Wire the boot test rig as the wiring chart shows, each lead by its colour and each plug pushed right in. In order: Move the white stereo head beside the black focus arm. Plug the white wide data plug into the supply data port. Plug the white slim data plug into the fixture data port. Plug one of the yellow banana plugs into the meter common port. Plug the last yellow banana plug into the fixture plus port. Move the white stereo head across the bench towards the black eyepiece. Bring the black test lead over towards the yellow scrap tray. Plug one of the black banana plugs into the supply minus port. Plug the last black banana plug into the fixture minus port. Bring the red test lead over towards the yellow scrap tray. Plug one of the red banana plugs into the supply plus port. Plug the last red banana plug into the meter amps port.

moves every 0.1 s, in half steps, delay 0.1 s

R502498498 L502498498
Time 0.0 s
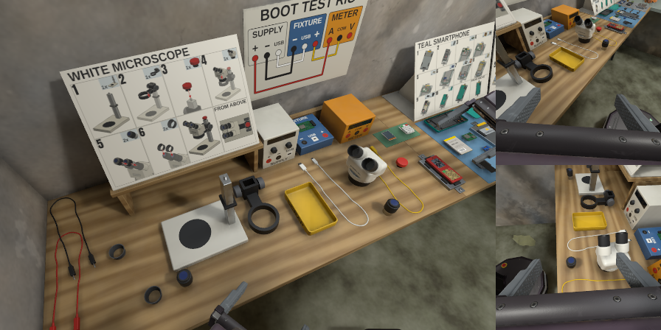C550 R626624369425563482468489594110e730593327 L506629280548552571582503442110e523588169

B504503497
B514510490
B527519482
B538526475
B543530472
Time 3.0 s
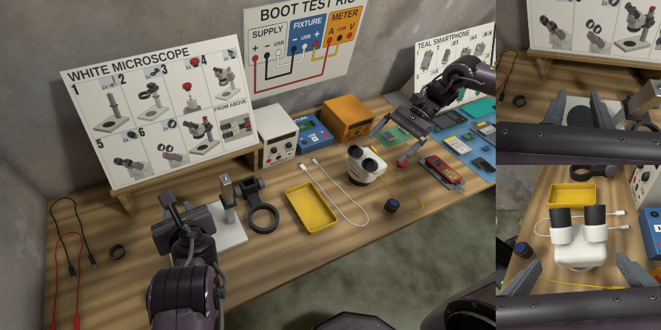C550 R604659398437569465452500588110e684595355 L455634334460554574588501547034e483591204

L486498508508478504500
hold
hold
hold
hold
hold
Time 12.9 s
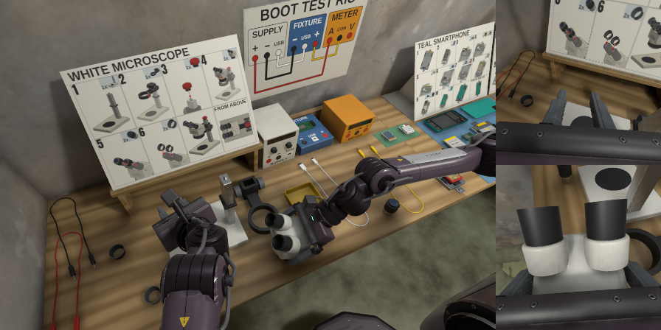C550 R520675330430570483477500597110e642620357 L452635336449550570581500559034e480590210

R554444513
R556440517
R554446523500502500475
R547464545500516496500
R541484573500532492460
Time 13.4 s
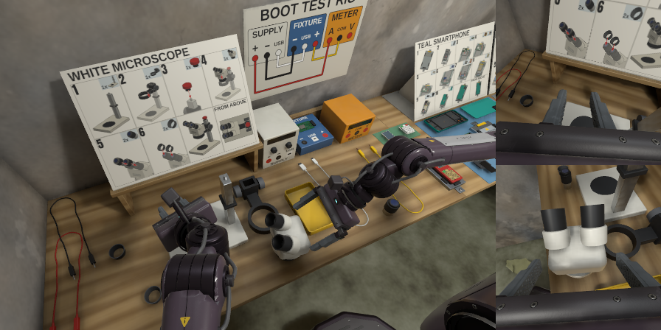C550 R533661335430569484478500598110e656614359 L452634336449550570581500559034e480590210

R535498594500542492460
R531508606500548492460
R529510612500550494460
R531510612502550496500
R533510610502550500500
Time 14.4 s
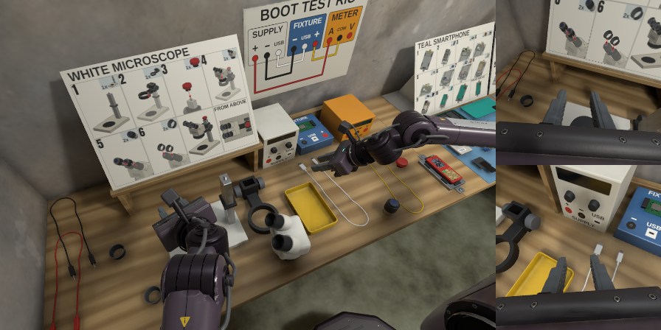C550 R551664391445572542561500579034e665612358 L452635336449550570581500559034e480590210

R502546524504538504500
R498536504504524502500
R498518496502512502500
hold
hold
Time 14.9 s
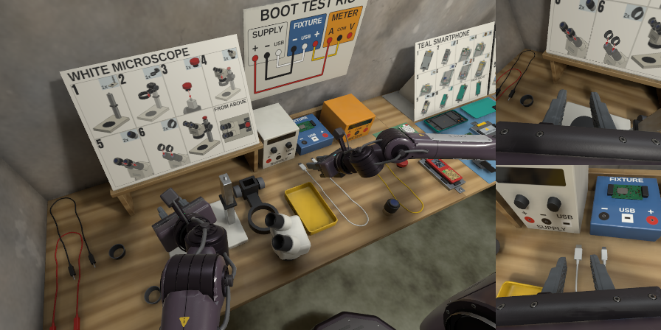C550 R551674398459569559582500557034e659618357 L451635336449550570581500559034e480590210

hold
hold
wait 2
R502500498
hold
hold
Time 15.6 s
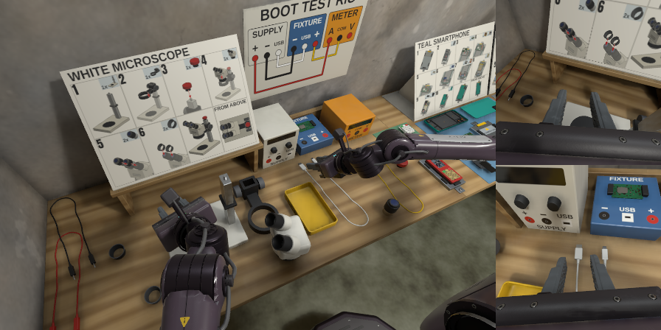C550 R551674398459569559582500557034e659618357 L452635336449550570581500559034e480590210

hold
R496508508500506500495
R488520516500510500493
R482532524502514500500
R480538530502516500500
R486536524500512500500
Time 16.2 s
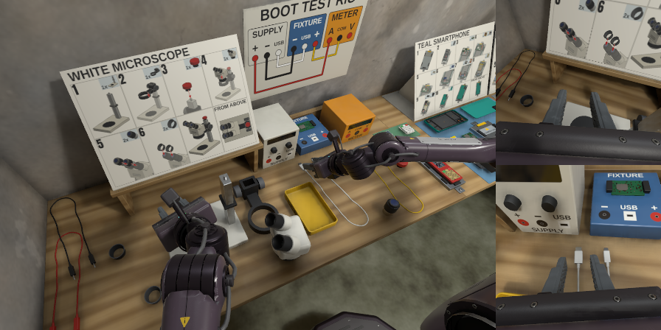C550 R549678401462569561585500553034e654620357 L452634336449550570581500559034e480590210

R492530514500506500500
R498522506
R500518504
R502510502
R502502500
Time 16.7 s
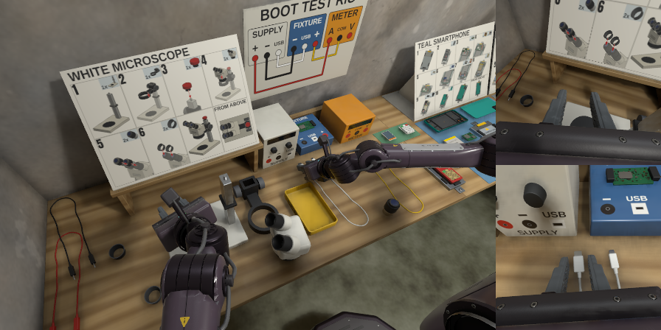C550 R545687406467569564588499547027e648622356 L452634336449550570581500559034e480590210

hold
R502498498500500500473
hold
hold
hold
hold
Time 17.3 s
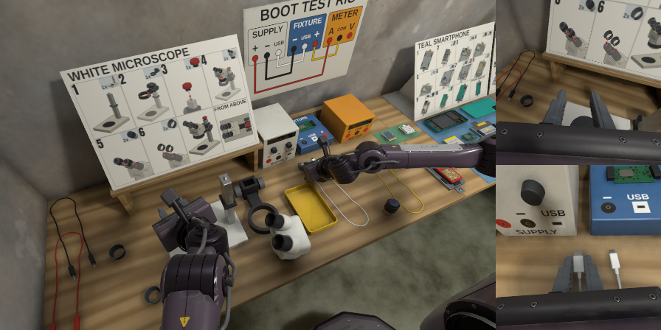C550 R545688406467569564589499547015e647622356 L452635336449550570581500559034e480590210

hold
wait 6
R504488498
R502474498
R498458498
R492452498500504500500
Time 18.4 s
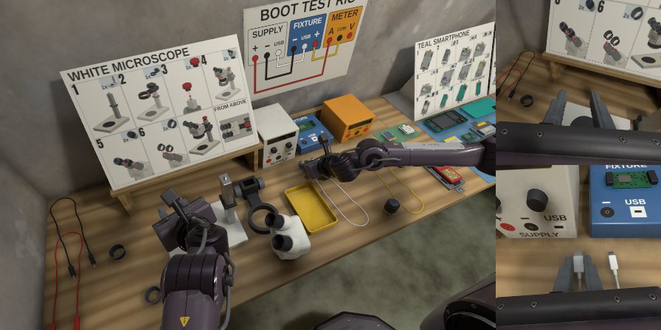C550 R545684406467569564588499547015e648622356 L452635336449550570581500559034e480590210

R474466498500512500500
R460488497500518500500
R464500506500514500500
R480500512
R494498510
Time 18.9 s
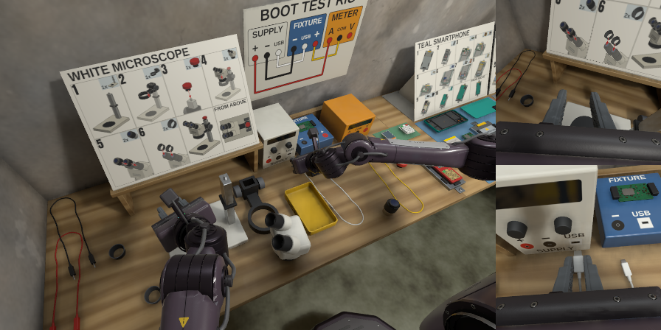C550 R537679407474570567593499537015e638622355 L451635336449550570581500559034e480590210

hold
hold
hold
hold
R498496500
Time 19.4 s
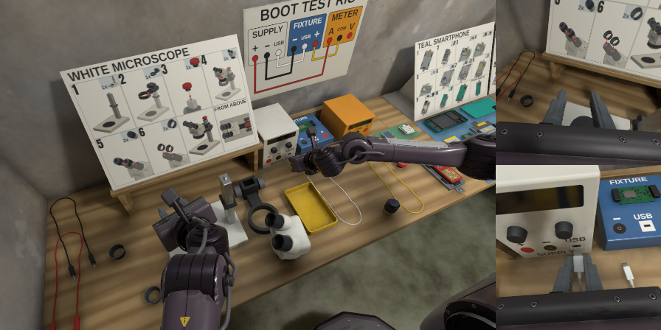C550 R537679408473569567593499537015e636622355 L452634336449550570581500559034e480590210

R498496504502500502500
R498496506
R500498506
R498498508
R498498508
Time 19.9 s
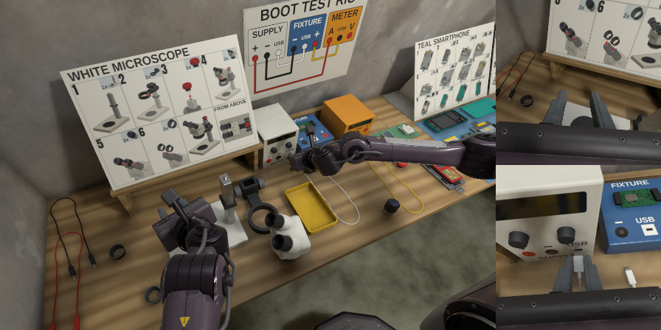C550 R536679409473569567593500537015e635621355 L452635336449550570581500559034e480590210

R498498508
R498498510
R498498512
R496498512
R496498514
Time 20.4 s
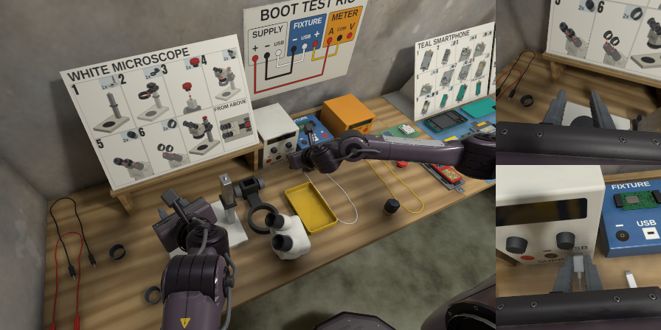C550 R535679411473569567593500537015e634621355 L452634336449550570581500559034e480590210

R494498516
hold
R502498500500500502500
hold
hold
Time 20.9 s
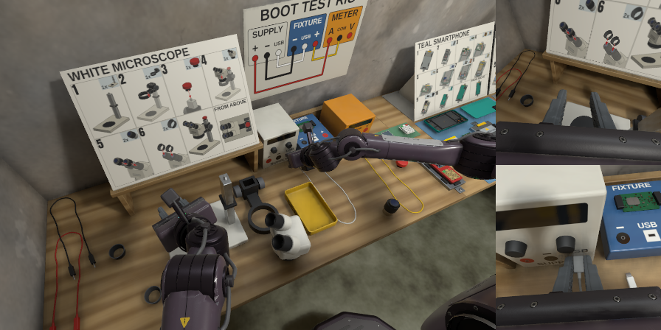C550 R535679412473570567593500537015e633621355 L452635336449550570581500559034e480590210

hold
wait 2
R500498498
hold
R502498496
hold
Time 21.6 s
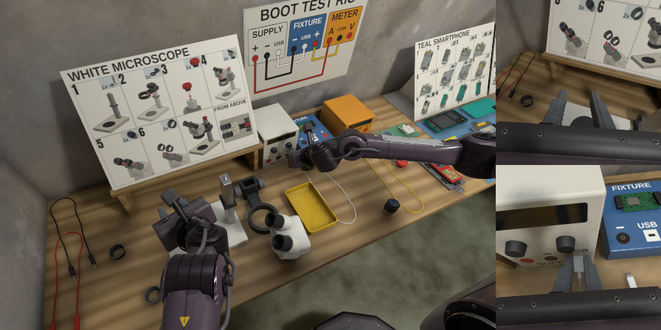C550 R535679412473569567593500537015e633621355 L452635336449550570581500559034e480590210

hold
R502498496500500500515
hold
hold
hold
hold
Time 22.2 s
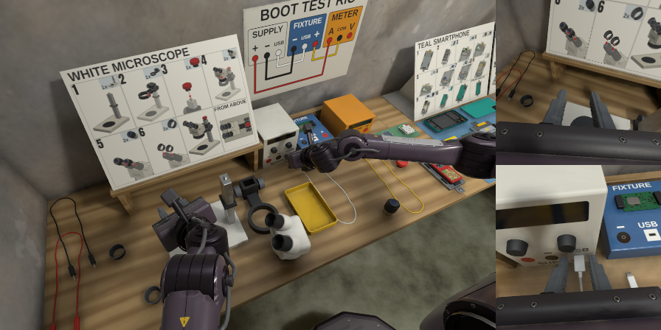C550 R535679411473569567593500537030e633621355 L452635336449550570581500559034e480590210

R502498500
hold
hold
hold
R508486490
R512474480
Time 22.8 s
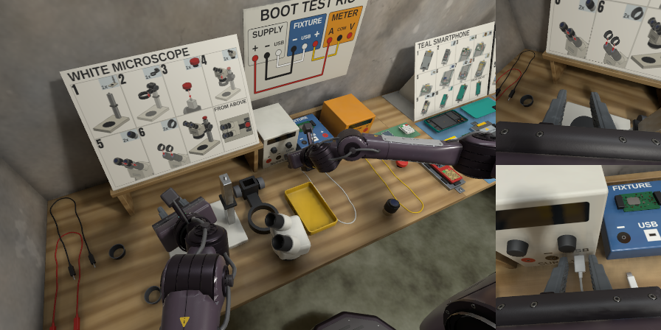C550 R535678411473569567593500537030e633621355 L452635336449550570581500559034e480590210

R520462468
R532456462500498500500
R552472473500496500500
R574494487500492500500
R588512497500490500500
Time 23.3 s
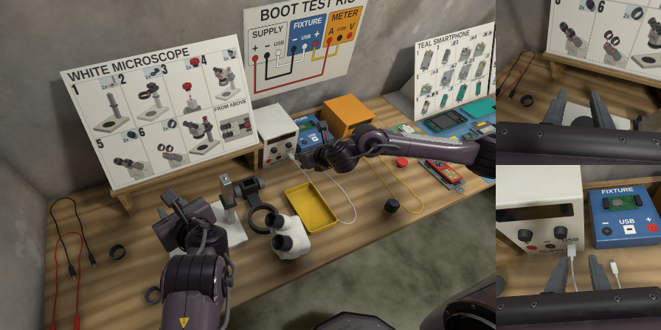C550 R544670404471569567592500540030e643622356 L452635336449550570581500559034e480590210

R588520503500490500500
R568518503500492500500
R544510501
R520504500500498500500
hold
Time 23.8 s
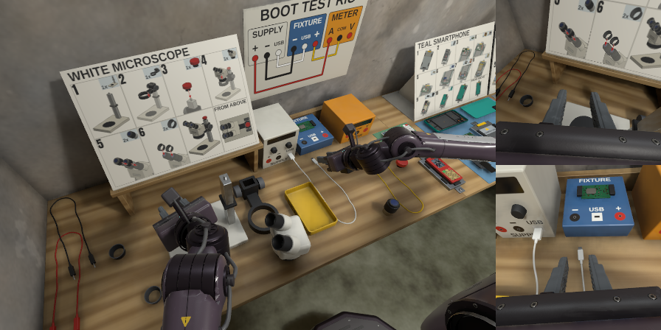C550 R561674404467569565589500546030e664620356 L452634336449550570581500559034e480590210

R502498500
hold
hold
hold
R498508508500500500496
R494520518500500500493
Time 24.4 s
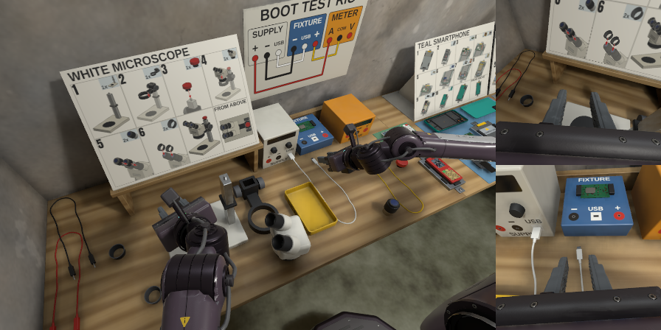C550 R561675404467569564589500546030e665619356 L452634336449550570581500559034e480590210

R490532526500498500500
R488540530
R490536526
R494528514
R498524506
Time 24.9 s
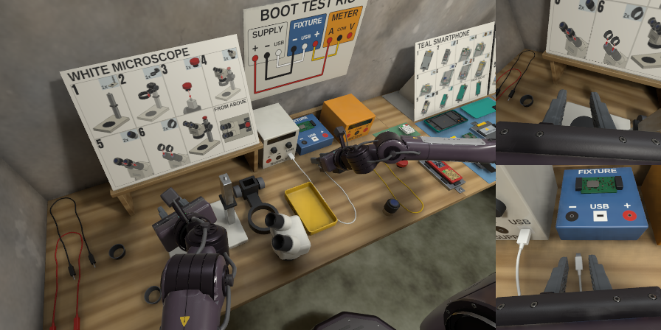C550 R558684412467569564588499547024e660620356 L452635336449550570581500559034e480590210

R500520504
R502510502
hold
hold
R502498498500498500477
hold
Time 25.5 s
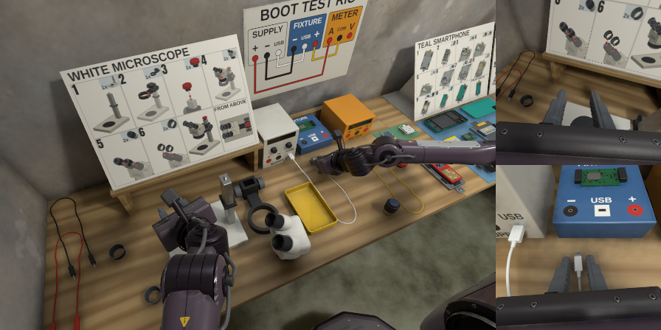C550 R557688412466569564588500547023e658621356 L452635336449550570581500559034e480590210

hold
hold
hold
hold
hold
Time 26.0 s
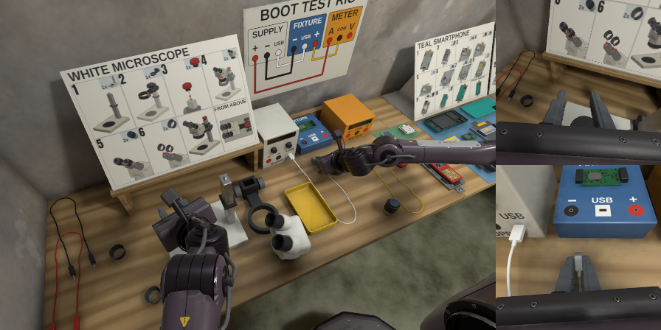C550 R557688412466569564588499548011e658621356 L452635336449550570581500559034e480590210

hold
R502484500
R502466500
R504446502
R504434504498504504500
R504442508488524520500
